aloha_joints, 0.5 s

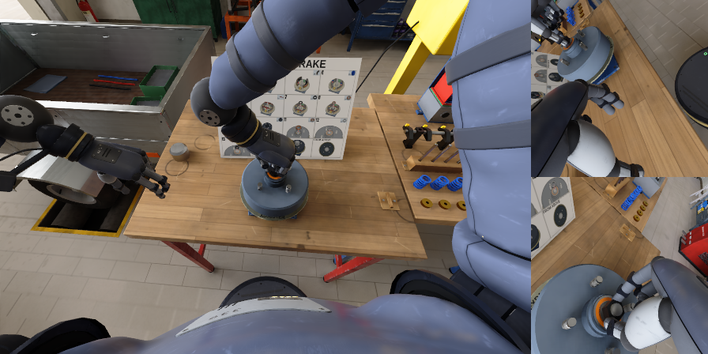R joints 133 -5 -133 105 130 -82 173, 401 -69 1006, 0 0 -100, -13 -99 0, 9, tips 16 30 123, 18 63 125, 7 45 62, -10 43 56, -22 42 51. L joints 104 74 -109 116 125 -67 -68, 390 250 987, 0 0 -100, 17 99 0, 75, tips 15 -2 124, 24 -92 125, 6 -92 125, -10 -40 66, -21 -39 60. Torso joints 695. Base. Head -7 56. Camera 121 -9 1394, 55 -7 -83, -13 -99 0
[1.818, 1.295, -1.895, 2.024, 2.187, -1.163, -1.182, 0.78, 0.015, -0.002, 0.124, 0.024, -0.092, 0.125, 0.006, -0.092, 0.125, -0.010, -0.040, 0.066, -0.021, -0.039, 0.060, 2.325, -0.092, -2.320, 1.838, 2.275, -1.431, 3.023, 0.09, 0.016, 0.030, 0.123, 0.018, 0.063, 0.125, 0.007, 0.045, 0.062, -0.010, 0.043, 0.056, -0.022, 0.042, 0.051, 0.695, 0.000, 0.000, 0.000, -0.126, 0.978]

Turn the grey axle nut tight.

[1.818, 1.295, -1.895, 2.024, 2.187, -1.163, -1.182, 0.78, 0.015, -0.001, 0.124, 0.024, -0.092, 0.125, 0.006, -0.092, 0.125, -0.010, -0.040, 0.065, -0.021, -0.039, 0.059, 2.327, -0.091, -2.318, 1.839, 2.276, -1.431, 3.022, 0.14, 0.016, 0.026, 0.124, 0.018, 0.067, 0.125, 0.007, 0.045, 0.062, -0.011, 0.042, 0.056, -0.021, 0.041, 0.051, 0.695, 0.000, 0.000, 0.000, -0.125, 0.978]
